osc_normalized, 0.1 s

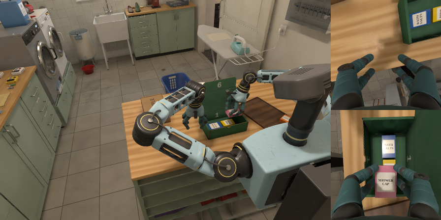R 499 -48 1009, 0 34 -94, 100 -2 0, 30, tips 18 -22 131, 19 24 131, -19 30 131, -19 -30 130. L 420 201 1051, 10 -3 -99, -26 -97 0, 50, tips 19 33 131, 19 -34 131, -19 -34 131, -19 32 131. Base. Camera -305 473 1756, 78 -14 -62, -24 -97 -8

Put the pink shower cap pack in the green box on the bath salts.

[0.024, 0.161, -0.023, 0.000, 0.000, 0.000, 0.73, 0.000, 0.000, 0.000, 0.000, 0.000, 0.000, 0.000, 0.000, 0.000, 0.000, 0.000, 0.000, 0.000, 0.003, -0.001, 0.000, 0.000, 0.000, 0.09, 0.000, 0.000, 0.000, 0.000, 0.000, 0.000, 0.000, 0.000, 0.000, 0.000, 0.000, 0.000, 0.000, 0.000, 0.000]
